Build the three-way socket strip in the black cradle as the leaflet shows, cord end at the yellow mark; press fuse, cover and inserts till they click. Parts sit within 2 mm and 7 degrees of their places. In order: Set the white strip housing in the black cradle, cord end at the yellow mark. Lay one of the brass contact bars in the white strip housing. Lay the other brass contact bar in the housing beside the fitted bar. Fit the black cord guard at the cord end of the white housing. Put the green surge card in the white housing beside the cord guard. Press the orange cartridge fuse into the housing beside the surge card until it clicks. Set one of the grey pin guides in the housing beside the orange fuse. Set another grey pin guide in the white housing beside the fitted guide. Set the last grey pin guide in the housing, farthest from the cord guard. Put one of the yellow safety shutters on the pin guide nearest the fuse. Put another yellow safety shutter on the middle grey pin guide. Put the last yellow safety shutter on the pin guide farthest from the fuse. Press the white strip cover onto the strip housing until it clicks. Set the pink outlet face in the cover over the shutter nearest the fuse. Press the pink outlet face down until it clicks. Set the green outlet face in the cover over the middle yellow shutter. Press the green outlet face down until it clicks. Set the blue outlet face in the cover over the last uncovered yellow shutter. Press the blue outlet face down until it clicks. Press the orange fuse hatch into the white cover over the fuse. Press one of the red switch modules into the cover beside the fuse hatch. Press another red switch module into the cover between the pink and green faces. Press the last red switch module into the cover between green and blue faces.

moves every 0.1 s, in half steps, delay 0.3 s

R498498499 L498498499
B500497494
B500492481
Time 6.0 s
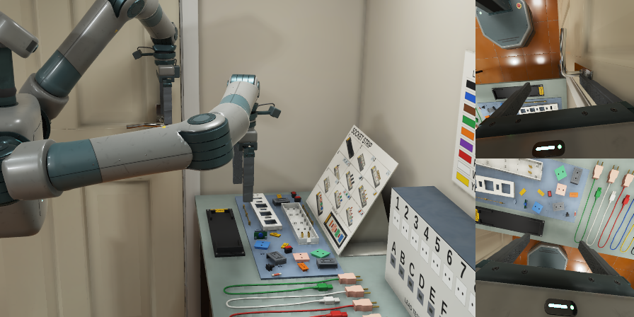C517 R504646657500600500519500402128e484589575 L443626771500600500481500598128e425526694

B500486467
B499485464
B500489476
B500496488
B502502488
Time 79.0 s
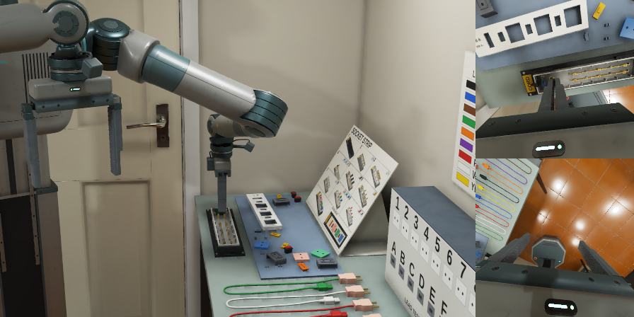C517 R432593524500600500413500450128e348535516 L489689731500600499510499401005e516593656

hold
hold
L497500503
L497504503
L497508503
L496508501
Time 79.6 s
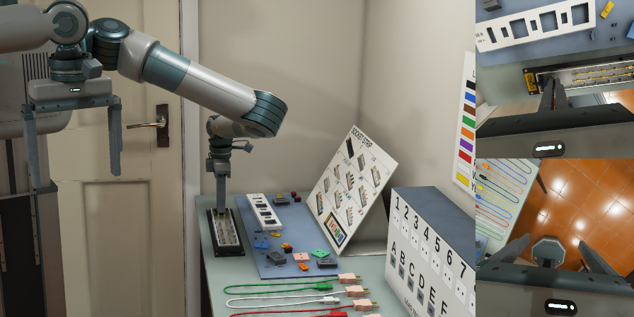C517 R432593524500600500413500450128e348535516 L488690732500600500512500401005e516594658

L498506500
L498504500
hold
hold
L498500500500500500510
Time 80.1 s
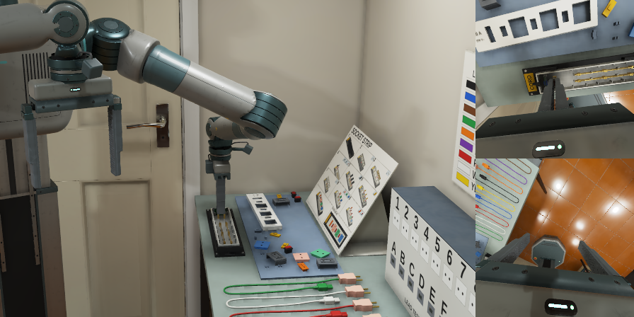C517 R432593524500600500413500450128e348535516 L488691733500600500512500401005e516595659

L498500500500500500505
L498498500
L496490501
L496484501
hold
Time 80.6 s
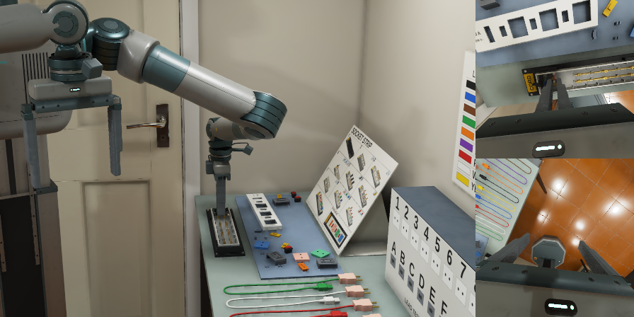C517 R432593524500600500413500450128e348535516 L488692733500600500512500401010e515595659

L498490500
hold
hold
hold
L498498500500500500491
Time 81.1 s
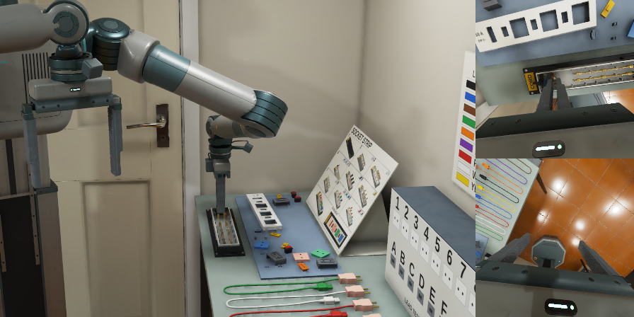C517 R432593524500600500413500450128e348535516 L488690733500600500512500401009e516594659

hold
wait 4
L499502502
L499506502
L499514502
L498522500
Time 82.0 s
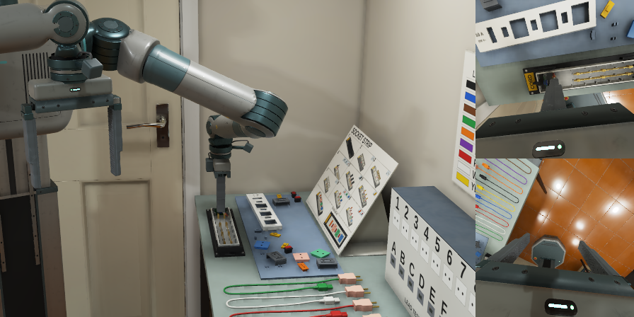C517 R432593524500600500413500450128e348535516 L488690733500600500512500401000e516594659

L498530500
L498538500
L498542500
hold
L500534500
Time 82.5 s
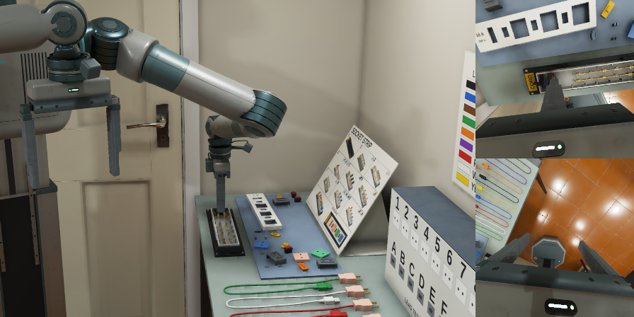C517 R431593524500600500413500450128e348535516 L488690733501600501512501401000e516594659

L500520500
L500514500
L498512500
hold
hold
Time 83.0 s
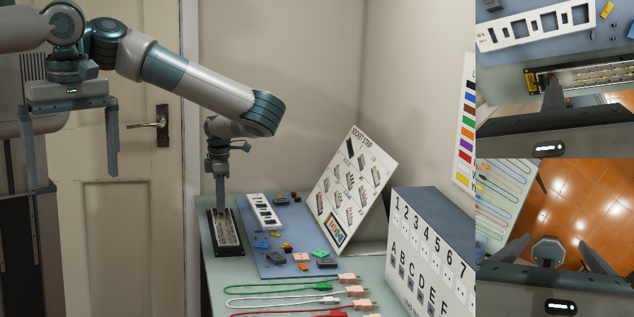C517 R431593524500600500413500450128e348536516 L488690733502600501512500401000e516594660

L498514500
hold
hold
L498520500
L498528500
L498536500
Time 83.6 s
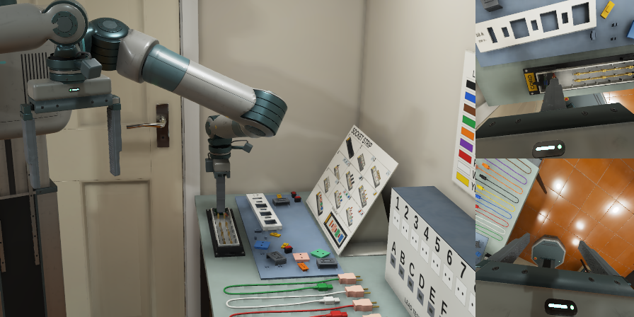C517 R432593524500600500413500450128e348535516 L488690733501600500512500401000e516594659

L498544500
L498546500
L500542500
L500530498
L500516498
L498512499
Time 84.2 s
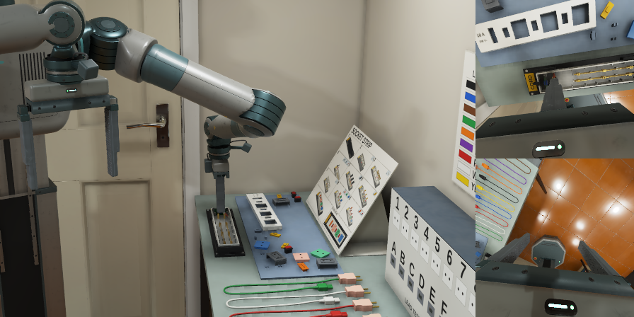C517 R431593523500600500413500450128e348535516 L488690733503600501512501401000e516594660

hold
L498514500
hold
hold
hold
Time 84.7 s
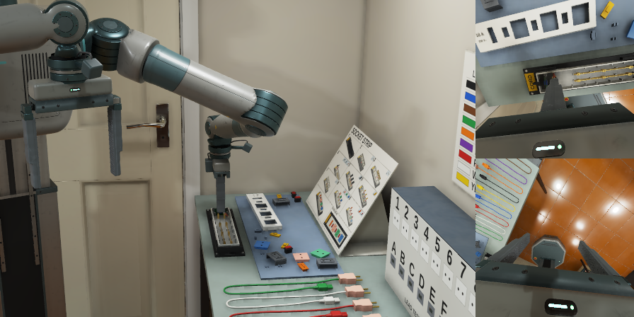C517 R432593524500600500413500450128e348536516 L488690733501600500512500401000e516594660

L498504500
L498494500
L496486499
L492480500e500496490
L481476498
L472476496
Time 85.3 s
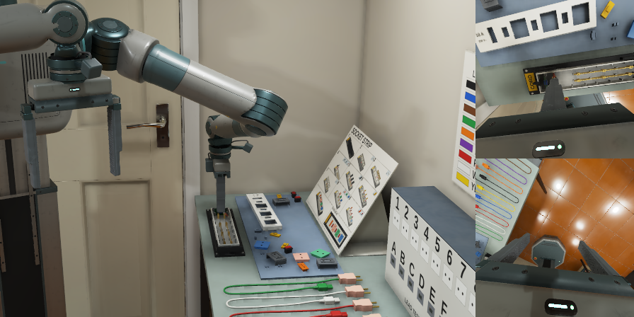C517 R432593524500600500413500450128e348535516 L488690733501600500512500401000e516593659

L477482497
hold
hold
hold
hold
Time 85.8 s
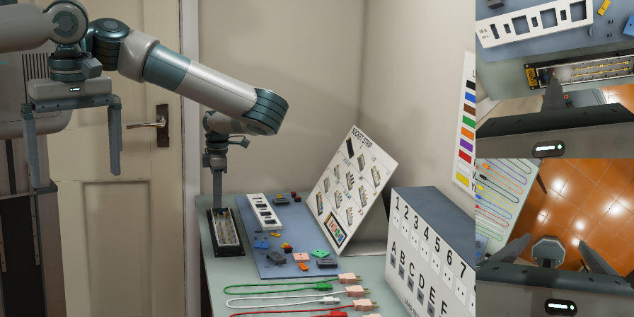C517 R432593524500600500413500450128e348535516 L485686732500600500512500401000e516593659

hold
L509504502500500500513
L521508503
L530514505
L532518505
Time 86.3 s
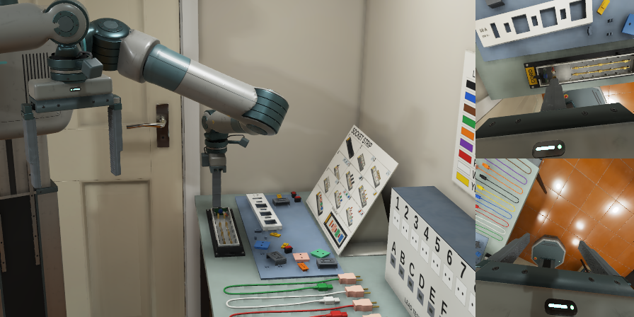C517 R432593524500600500413500450128e348535516 L485685732500600500512500401000e516593659

L523520503
L515520503
L504516501
L502514501
L498508500
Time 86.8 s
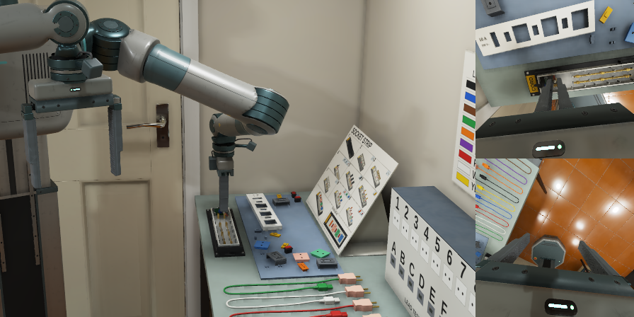C517 R432593524500600500413500450128e348535516 L490689733500600500512500401013e517592658

hold
hold
hold
L498500500500500500487
hold
hold
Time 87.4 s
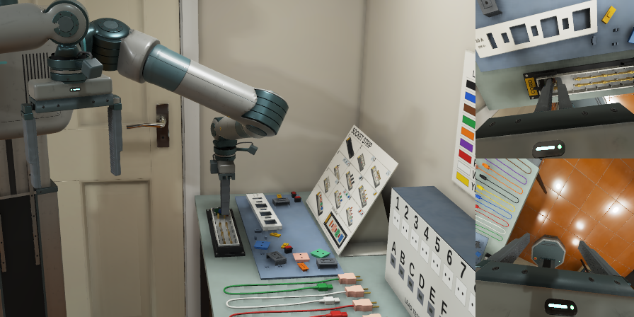C517 R432593524500600500413500450128e348535516 L491691733500600500512500401013e516593659

L498500500
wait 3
L496494501
L496488499
L494482499
L495480495
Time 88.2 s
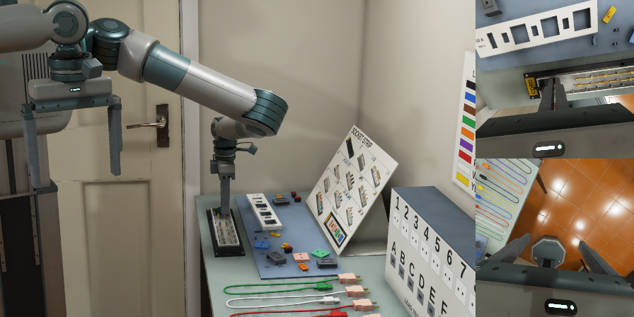C517 R432593524500600500413500450128e348536516 L491691733500600501512501401005e516593659

L492486481
L492496467
L491506463
L493512469
L495510481
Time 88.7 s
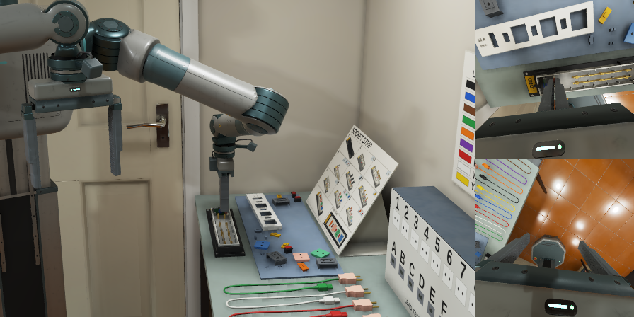C517 R432593524500600500413500450128e348536516 L490689731500600500512500401005e517592658

L496506493e493508487
hold
hold
hold
L498502499
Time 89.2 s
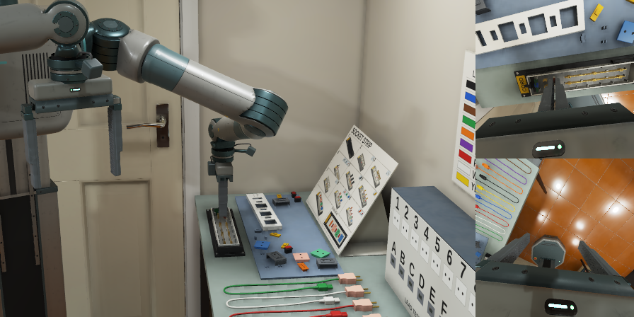C517 R432593524500600500413500450128e348535516 L490691726500600500512500401005e515592653

L498506499
L496510499
L492510500
L490512500
L488516501
L490518500
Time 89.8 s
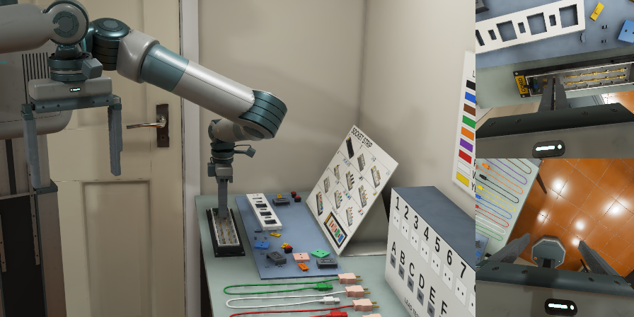C517 R432593524500600500413500450128e348535516 L489691726500600500512500401005e515593652

L492518500
L494518499
L496516499
L496514501
L498512500
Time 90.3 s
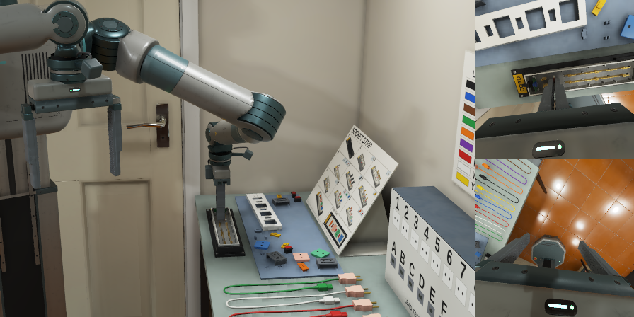C517 R432593524500600500413500450128e348535516 L488693726500600500512500401005e514595653

hold
hold
L498504500498500500510
L500502500498500500509
L503500503
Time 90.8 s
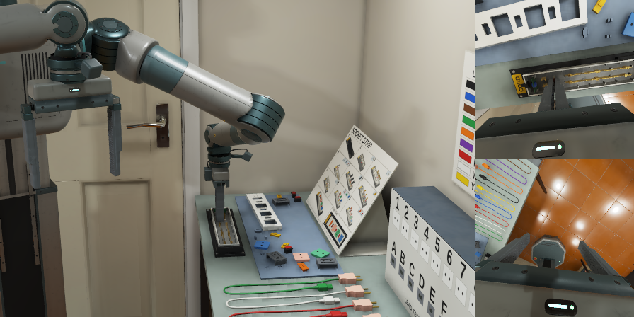C517 R432593524500600500413500450128e348535516 L487695726501600500512500401005e514596653

L507498503
hold
hold
hold
hold
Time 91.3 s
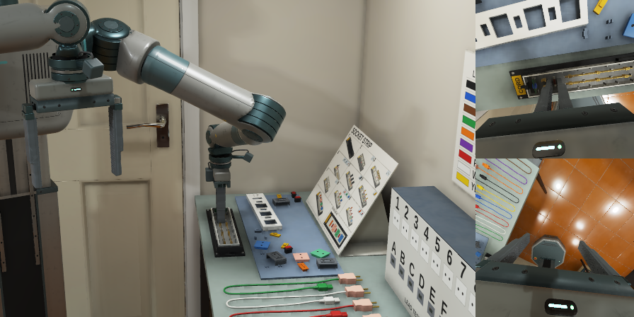C517 R432593524500600500413500450128e348535516 L488695726500600500512500401014e514596654

hold
L498498500500500500486
hold
hold
hold
L498498500
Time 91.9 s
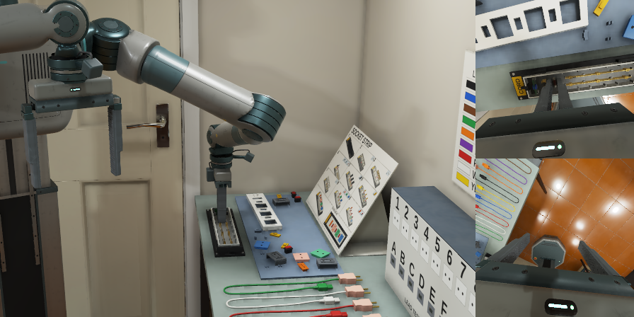C517 R432593524500600500413500450128e348535516 L489695726500600500512500401014e514595654

hold
L498490500
L498480500
L497470503
L495468505
L495472514
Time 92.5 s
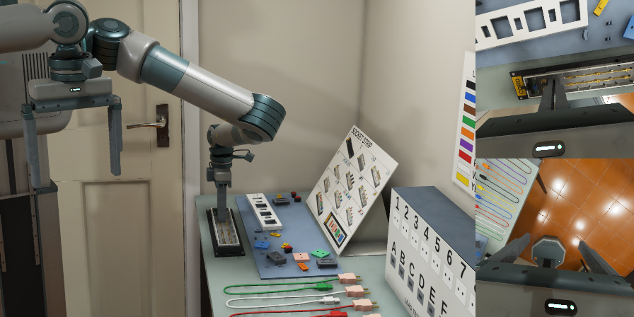C517 R432593524500600500413500450128e348535516 L489695726500600500512500401005e514595653

L494480528
L494488534
L494498534
L495502524500502500500
L495502515
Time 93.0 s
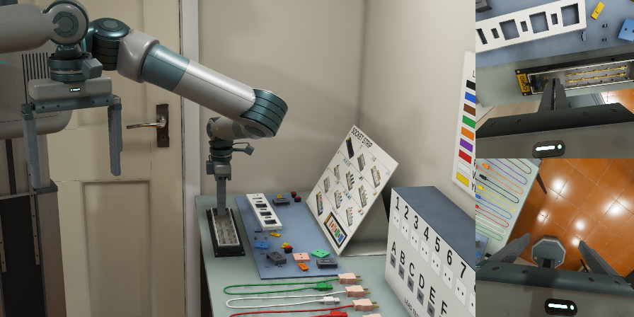C517 R432593524500600500413500450128e348535516 L488690727500600500512500401005e516593655

hold
hold
L498498500
hold
hold
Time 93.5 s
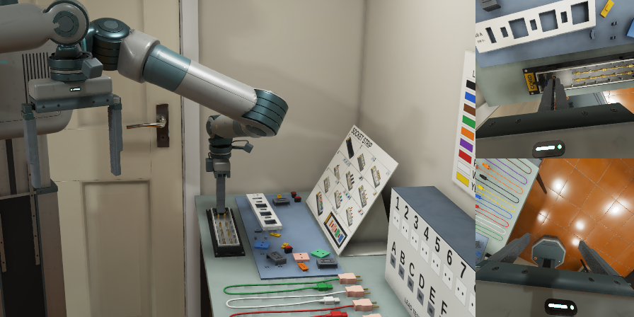C517 R432593524500600500413500450128e348535516 L488690733500600500511500401005e516594659

L498502500
L498506500
L498510500
L498508500
L498506500
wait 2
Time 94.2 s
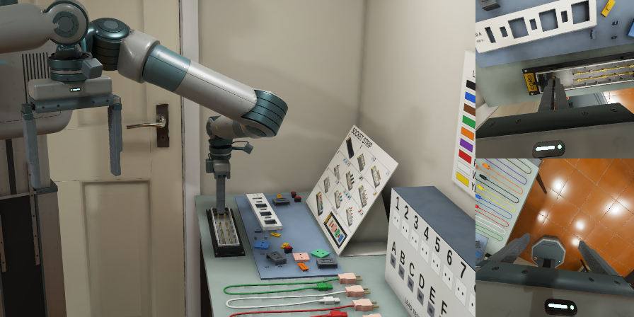C517 R432593524500600500413500450128e348535516 L488691733500600500511500401005e516594659

L498500499500500500510
L498500499500500500505
L498498500
hold
hold
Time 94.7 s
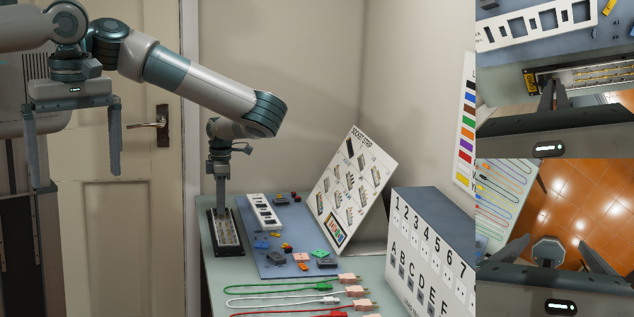C517 R432593524500600500413500450128e348535516 L488692733500600500511500401007e516595660

hold
hold
hold
hold
hold
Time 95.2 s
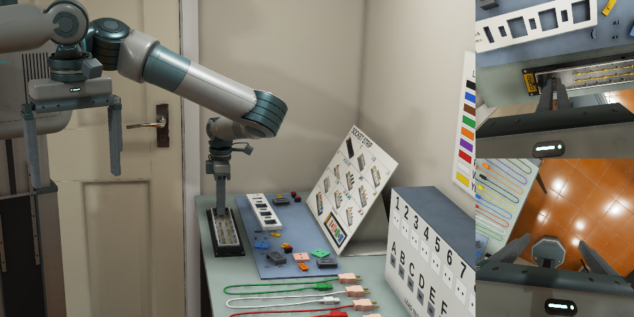C517 R432593524500600500413500450128e348535516 L488692733500600500511500401010e516595659

hold
L496496501500500500506
L494494499
L488492501
L482490500
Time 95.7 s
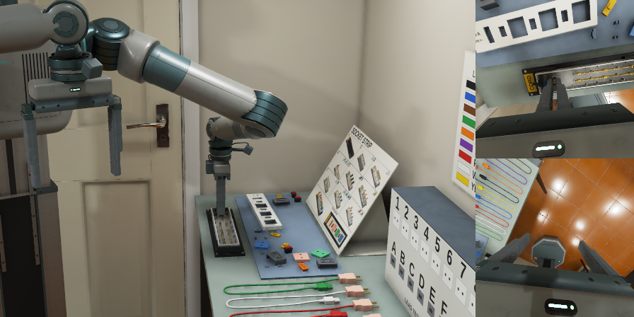C517 R432593524500600500413500450128e348535516 L488692733500600500511500401009e516595659

hold
L488494501
L494498501
hold
hold
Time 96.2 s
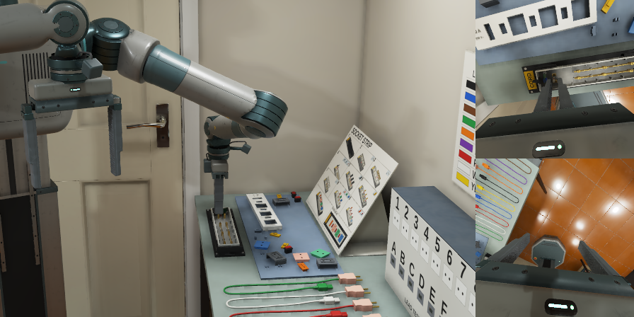C517 R432593524500600500413500450128e348535516 L486690733500600500511500401015e516595660

L498498500500500500491
L497498503
hold
hold
L500494500
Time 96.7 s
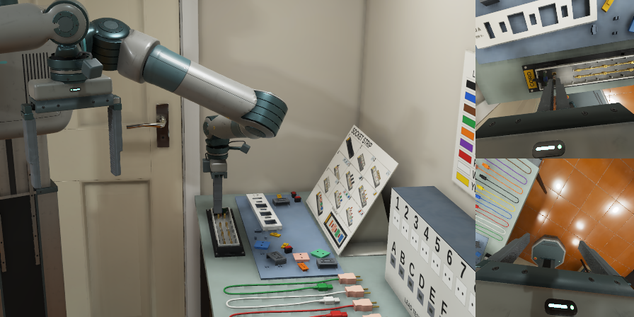C517 R432593524500600500413500450128e348535516 L485690733500600500511500401005e516595660

L501488496e499496486
L503486487499500506500e500490473
L504488474497500515500e499486459
L505492468496500526500
L500494467496500534500
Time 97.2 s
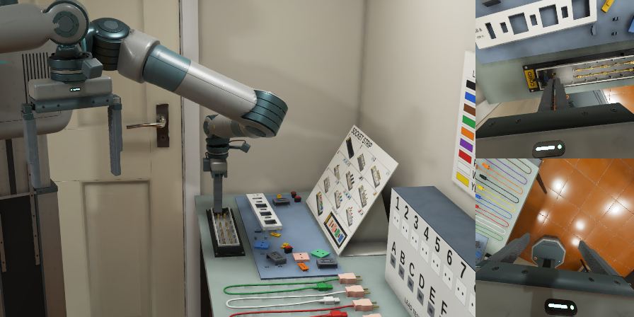C517 R432593524500600500413500450128e348535516 L486689733500600500511500401005e516594660

L498494474495500540500
L496494484496500542500
L496496491496500542500
L495496497496500542500
L494498499495500540500
